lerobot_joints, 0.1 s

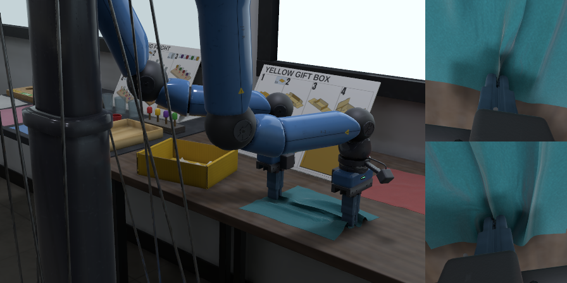R joints 19 -4 93 0 -89 -107, 394 -323 14, 1 0 -100, 100 -3 1, 2. L joints -45 17 68 0 -84 -48, 401 -106 14, 1 0 -100, -100 5 -1, 2. Torso joints 757. Base. Camera -687 -894 553, 70 65 -29, 68 -73 1
{"right_j1.pos": 18.9, "right_j2.pos": -3.7, "right_j3.pos": 93.4, "right_j4.pos": 0.0, "right_j5.pos": -89.4, "right_j6.pos": -107.0, "right_grip.pos": 2, "left_j1.pos": -45.1, "left_j2.pos": 16.9, "left_j3.pos": 67.7, "left_j4.pos": -0.1, "left_j5.pos": -84.2, "left_j6.pos": -47.5, "left_grip.pos": 2, "t1.pos": 756.6, "forward.pos": 0.0, "left.pos": 0.0, "turn_left.pos": 0.0}

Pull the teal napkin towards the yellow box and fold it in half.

{"right_j1.pos": 18.8, "right_j2.pos": -3.9, "right_j3.pos": 95.5, "right_j4.pos": 0.0, "right_j5.pos": -91.2, "right_j6.pos": -106.8, "right_grip.pos": 4, "left_j1.pos": -45.0, "left_j2.pos": 16.3, "left_j3.pos": 70.4, "left_j4.pos": -0.1, "left_j5.pos": -86.4, "left_j6.pos": -47.6, "left_grip.pos": 4, "t1.pos": 756.7, "forward.pos": 0.1, "left.pos": -0.1, "turn_left.pos": 0.0}
